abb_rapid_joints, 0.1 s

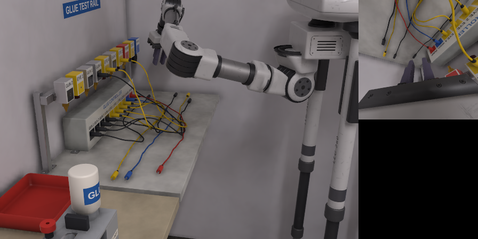R joints -19 104 70 103 -95 -88 -30, 674 -323 199, 24 -29 -93, 83 55 4, 21. Torso joints 574. Base. Camera 588 1285 573, 1 -93 -36, -100 0 -1
MoveAbsJ [-19.3,103.5,70.3,103.0,-94.9,-88.1,-30.0], vmax, fine, tool0;
g_MoveTo 21.3;
Set_torso [574.0];
Set_base [0.0,0.0,0.0];

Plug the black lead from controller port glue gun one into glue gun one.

MoveAbsJ [-12.8,99.7,73.9,98.9,-92.4,-83.8,-17.5], vmax, fine, tool0;
Set_base [0.1,0.0,0.0];
